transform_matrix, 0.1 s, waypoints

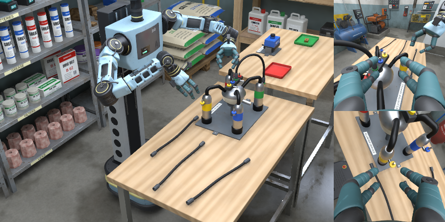R 476 -149 200, 40 35 -85, 89 -39 26, 44, tips 18 -30 131, 19 31 131, -19 31 131, -19 -30 131. L 538 84 269, 39 -86 -34, -91 -41 -2, 44, tips 18 30 131, 19 -30 131, -19 -30 131, -19 30 131. Base. Camera 1388 -1568 1179, -51 67 -54, 82 58 -5
right matrix: 0.240 0.885 0.398 0.476 0.853 -0.388 0.349 -0.149 0.464 0.255 -0.848 0.200; gripper: 0.044; thumb: 0.018 -0.030 0.131; index: 0.019 0.031 0.131; middle: -0.019 0.031 0.131; ring: -0.019 -0.030 0.131
left matrix: 0.123 -0.914 0.388 0.538 -0.321 -0.406 -0.855 0.084 0.939 -0.019 -0.343 0.269; gripper: 0.044; thumb: 0.018 0.030 0.131; index: 0.019 -0.030 0.131; middle: -0.019 -0.030 0.131; ring: -0.019 0.030 0.131
base: 0.000 0.000 0.000

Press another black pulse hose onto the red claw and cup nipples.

right matrix: 0.159 0.969 0.190 0.459 0.960 -0.197 0.198 -0.191 0.230 0.151 -0.961 0.160; gripper: 0.045
left matrix: 0.141 -0.934 0.328 0.512 -0.387 -0.357 -0.850 0.039 0.911 -0.007 -0.412 0.272; thumb: 0.018 0.031 0.131
base: 0.001 0.000 0.000
